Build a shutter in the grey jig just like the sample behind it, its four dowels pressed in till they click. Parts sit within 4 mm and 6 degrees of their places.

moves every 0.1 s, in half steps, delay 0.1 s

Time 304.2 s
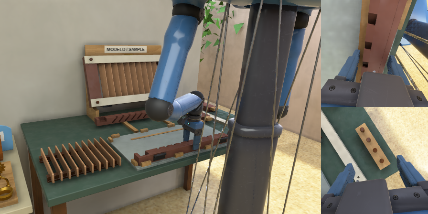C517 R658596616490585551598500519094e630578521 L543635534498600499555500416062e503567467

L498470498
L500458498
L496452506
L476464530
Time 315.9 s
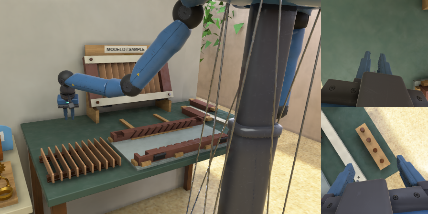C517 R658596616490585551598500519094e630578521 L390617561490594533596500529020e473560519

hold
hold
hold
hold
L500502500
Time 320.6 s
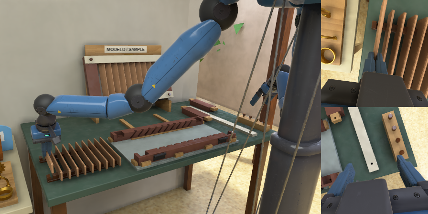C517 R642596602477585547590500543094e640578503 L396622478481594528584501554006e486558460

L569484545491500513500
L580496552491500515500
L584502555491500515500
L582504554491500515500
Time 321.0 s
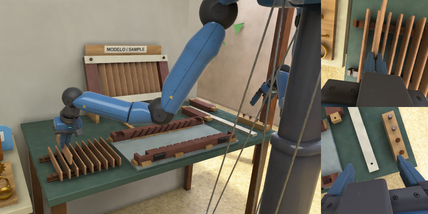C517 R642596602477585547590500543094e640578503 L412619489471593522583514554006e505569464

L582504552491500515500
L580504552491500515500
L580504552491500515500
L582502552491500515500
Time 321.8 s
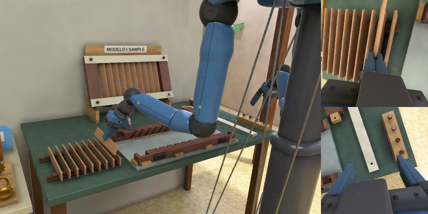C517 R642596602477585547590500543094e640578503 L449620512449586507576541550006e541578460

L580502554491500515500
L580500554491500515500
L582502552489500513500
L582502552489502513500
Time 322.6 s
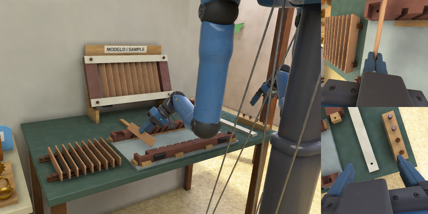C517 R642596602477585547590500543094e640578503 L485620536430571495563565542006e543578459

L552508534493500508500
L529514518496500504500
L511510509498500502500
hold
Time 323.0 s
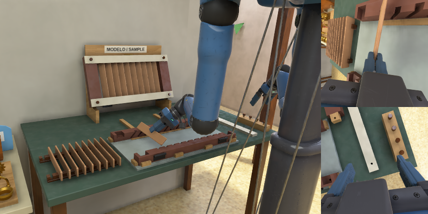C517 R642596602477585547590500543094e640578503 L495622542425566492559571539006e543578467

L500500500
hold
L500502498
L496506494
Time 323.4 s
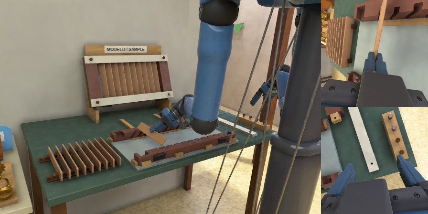C517 R642596602477585547590500543094e640578503 L495622542425566492559571539006e543578467

L493510491
L491512491
L489514489
L485516489
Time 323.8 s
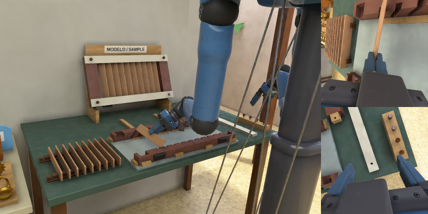C517 R642596602477585547590500543094e640578503 L494625541426566492559571539006e543578466

L483520489
L481524487
L479526484
L479524486
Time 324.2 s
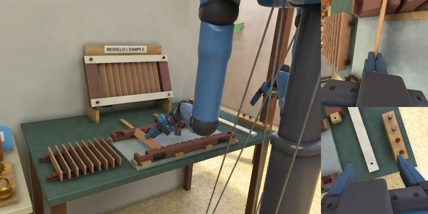C517 R642596602477585547590500544094e640578503 L489630538426566492559571539006e543578464

L483520489
L490510493
hold
hold
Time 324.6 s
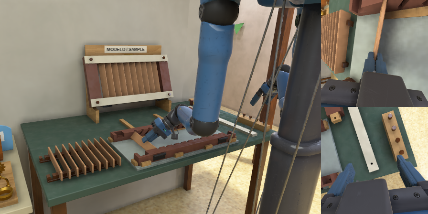C517 R642596602477585547590500543094e640578503 L487633536425566492559571539006e543578463

hold
L498504498500500500513
hold
hold
hold
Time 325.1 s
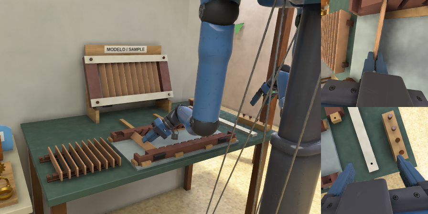C517 R642596602477585547590500543094e640578503 L487633536425566492559571538014e543578463

L502496500
L515480509
L527464518
L521452514502502496500
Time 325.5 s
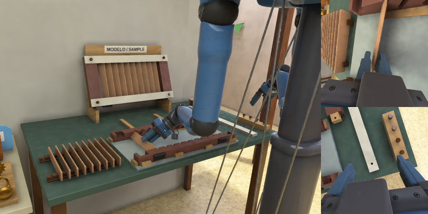C517 R642596602477585547590500544094e640578503 L488632537425566492559571539019e543578463

L502450502505500492500
L464468477509500487500
L431488455511500485500
L418496446511500483500
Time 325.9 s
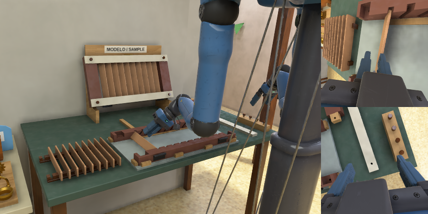C517 R642596602477585547590500544094e640578503 L487623537430571496564566541019e543578460

L416496445511500483500
L418496448511500485500
L418496448511500485500
L418496448509500483500
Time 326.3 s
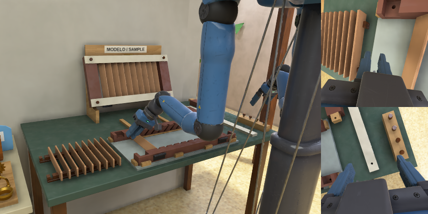C517 R642596602477585547590500544094e640578503 L468622524440580502572552546019e545578455

L418496448509500483500
L416496447511500485500
L418496446511500485500
L418494446511500483500
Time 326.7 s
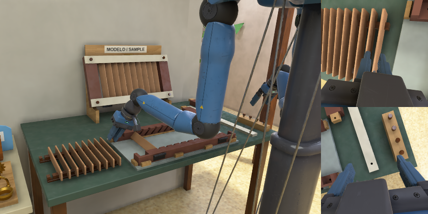C517 R642596602477585547590500544094e640578503 L450621513451587510578538550019e542578459

L418494448509500483500
L418494448509500483500
L418494448511498483500
L418494448511498483500
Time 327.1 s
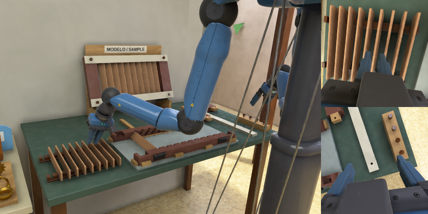C517 R642596602477585547590500544094e640578503 L431620501463591517582523552019e528576464

L420494448509500485500
L424494450509500485500
L429494452509500485500
L445494464507500488500
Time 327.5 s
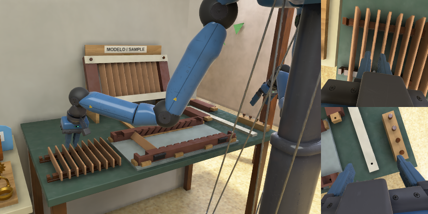C517 R642596602477585547590500544094e640578503 L413619489475594525584508554019e507570464

L464494475505500492500
L485496489
L496498498
hold
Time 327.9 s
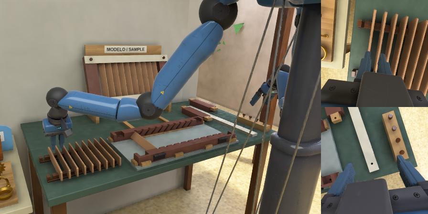C517 R642596602477585547590500544094e640578503 L404618483482594529584500554019e495564461

hold
L494514496
L489530491
L487540491
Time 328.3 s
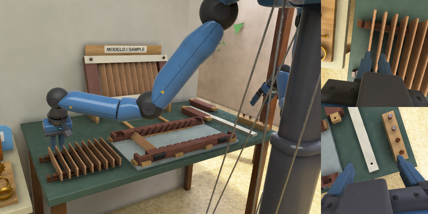C517 R642596602477585547590500543094e640578503 L404620483482594529584500554019e495564461

L488544493
L492542495
L498536498500498500481
L502528500
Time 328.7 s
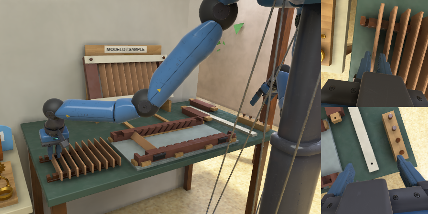C517 R642596602477585547590500544094e640578503 L401629482482594529584500554019e491562461

L500518500
L500508500
hold
hold
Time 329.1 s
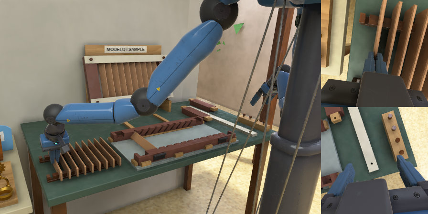C517 R643596602477585547590500543094e640578503 L402633482481594529584500554006e490561461

L500488500
L500470500
L500450500
L506442502498502502500
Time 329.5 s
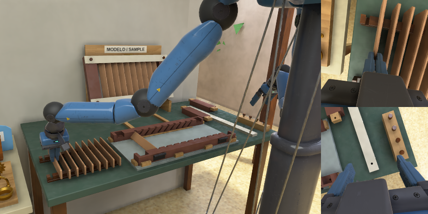C517 R642596602477585547590500543094e640578503 L401630482482594529584500555006e491562461

L527448516496502506500
L550462532495500508500
L569482543493498512500
L580496552491500515500
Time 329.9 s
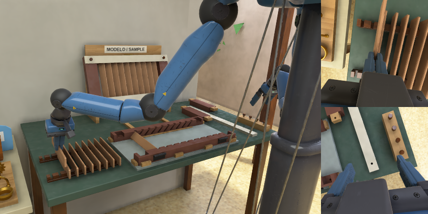C517 R642596602477585547590500543094e640578503 L407619485478594526584505554006e500567463

L584504557491500515500
L586504555491500515500
L586504555491500515500
L584502555491500515500
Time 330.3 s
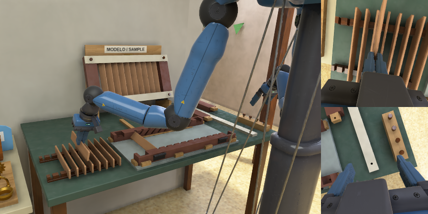C517 R642596602477585547590500543094e640578503 L426619497467592519582519553006e522575465

L582502552491500515500
L584504553491500515500
L584502555491500515500
L584502555491502513500
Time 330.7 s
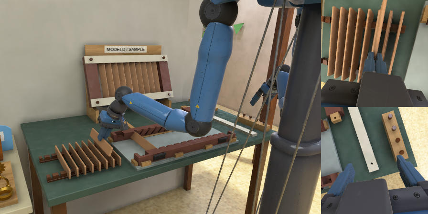C517 R642596602477585547590500543094e640578503 L445619509455589512579533552006e539578461

L584502555489502513500
L584502555489500515500
L584502555491500515500
L582504552491500513500
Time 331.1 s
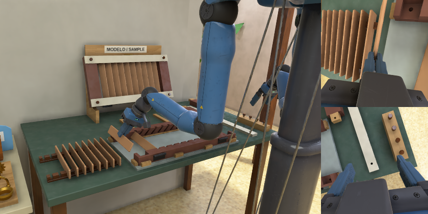C517 R642596602477585547590500543094e640578503 L464619521445583505574547548006e545578456

L582504552491500513500
L584502555491500513500
L584502557489500513500
L584502555489500513500
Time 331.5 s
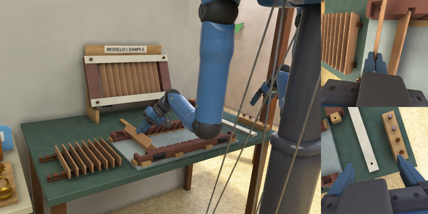C517 R642596602477585547590500543094e640578503 L483620533435576499568558545006e544578457

L582500552491500513500
L575502548491500513500
L553508536491500509500
L531514520
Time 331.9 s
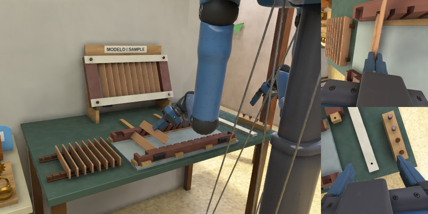C517 R642596602477585547590500543094e640578503 L501620545427568494560569540006e543577468

L513510509498498500500
hold
hold
hold
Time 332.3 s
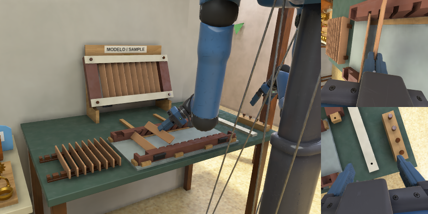C517 R642596602477585547590500543094e640578503 L505622548425566492559571539006e544577473

hold
L500500500
L498504498
L492508493500502500500
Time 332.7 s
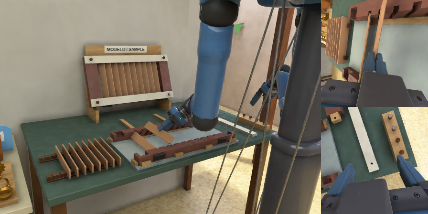C517 R642596602477585547590500543094e640578503 L505622548426566492559571539006e544577473

L489510491
L488512493
L487516491
L485518489
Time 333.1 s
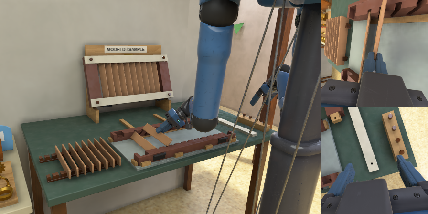C517 R642596602477585547590500544094e640578503 L502625546425566492559571538006e544577471

L481522487
L479524486
L479524486
L481522487
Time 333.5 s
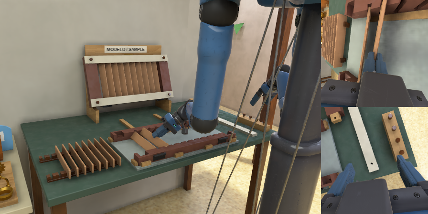C517 R642596602477585547590500544094e640578503 L498630543425566492559571538006e543577469

L487516491
L494506496
hold
hold
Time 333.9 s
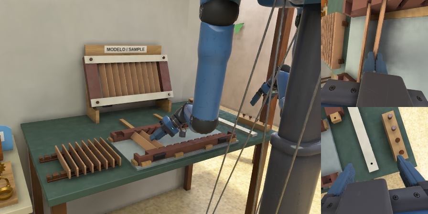C517 R643596602477585547590500543094e640578503 L496632542425566493559571538006e543577468

hold
L498504498500500500513
hold
hold
hold
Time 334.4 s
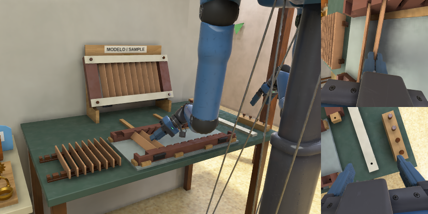C517 R642596602477585547590500544094e640578503 L496633542425566492559571538012e543577468

hold
hold
L510488505
L523472514
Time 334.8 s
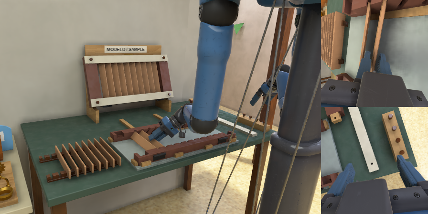C517 R642596602477585547590500544094e640578503 L496633542425566492559571538019e543578468

L523458516502500498500
L511450509504500494500
L483458489507500490500
L443480463509500487500
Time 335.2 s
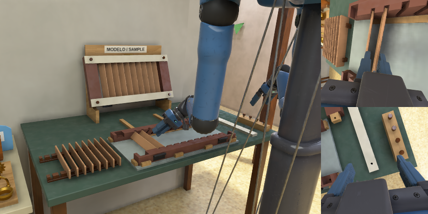C517 R642596602477585547590500543094e640578503 L499623544427569495561568540019e543577468

L418494448511500483500
L414496443511500483500
L416496443511500483500
L416496445511500485500
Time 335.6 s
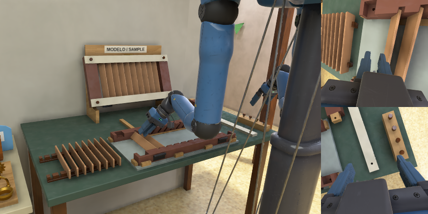C517 R642596602477585547590500544094e640578503 L482622533437578500570556545019e544578458

L416496447511500485500
L414496447511500483500
L414496445509500485500
L414498445509500485500
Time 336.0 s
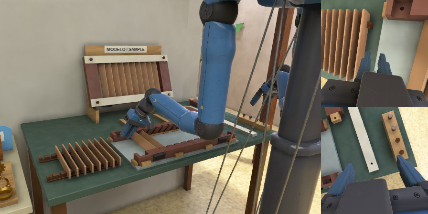C517 R642596602477585547590500544094e640578503 L463621521448585508576542549019e546578456

L414498445511500483500
L414496445511498483500
L416494445509498485500
L416494445509500485500
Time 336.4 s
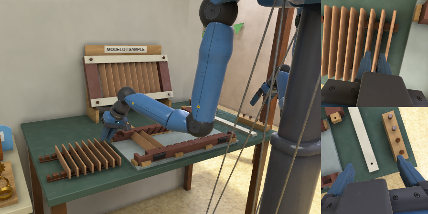C517 R642596602477585547590500544094e640578503 L443620509460590515581527552019e538578461

L416494445511500483500
L416494445511500483500
L418494446509500485500
L422494448509500485500
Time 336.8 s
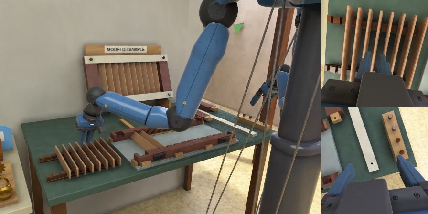C517 R642596602477585547590500544094e640578503 L424619496472593523584512554019e521575465

L433494457509498487500
L452494470505498490500
L473496482502500494500
hold
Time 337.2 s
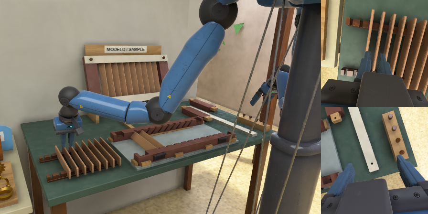C517 R642596602477585547590500544094e640578503 L411618488481594528584501554019e503568463

L500498498
hold
L500500500
L496510498
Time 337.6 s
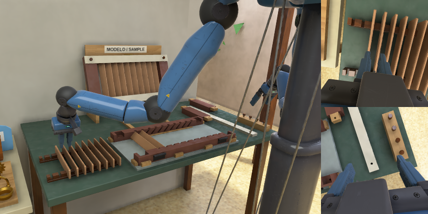C517 R642596602477585547590500544094e640578503 L411618488481594529584500554019e501568463

L490522495
L487534493
L487542491
L491544491
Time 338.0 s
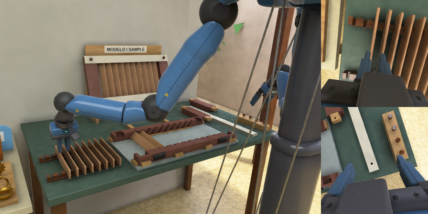C517 R642596602477585547590500544094e640578503 L409624486481594529584500554019e500567463

L496540496
L500532500500500500481
L502522500
L500512500
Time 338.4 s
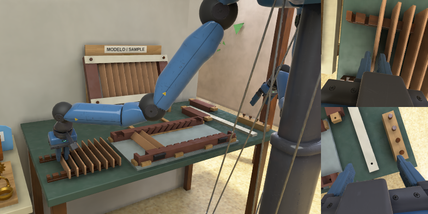C517 R642596602477585547590500544094e640578503 L408632486482594529584500554019e497566462

L500504500
hold
hold
L500484500
L500464500
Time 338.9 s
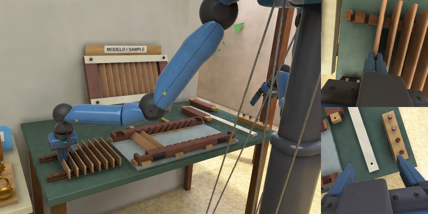C517 R642596602477585547590500543094e640578503 L408633486481594529584500554006e497565462

L500448502
L506444504
L529452516496500504500
L552468532493500510500
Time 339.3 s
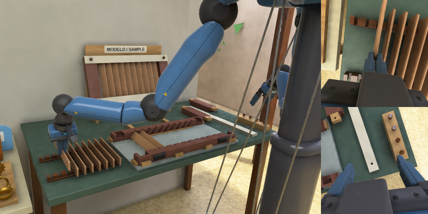C517 R642596602477585547590500543094e640578503 L408623486481594529584500554006e499566462

L571484548493500513500
L582498554491500515500
L586504555489500515500
L586502555491500515500
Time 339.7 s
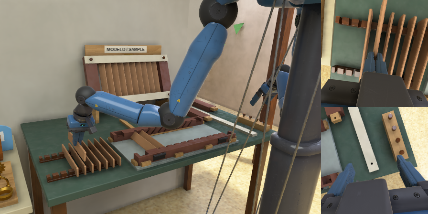C517 R642596602477585547590500543094e640578503 L423619495472593523583512554006e517574465

L586502555491500515500
L586504555491500515500
L586504555491500515500
L586502555491500513500
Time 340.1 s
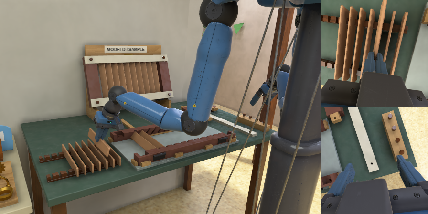C517 R642596602477585547590500543094e640578503 L442619508461591515581526553006e536578463

L584502555491500513500
L584502555491502515500
L584502555491502515500
L584502555491500513500
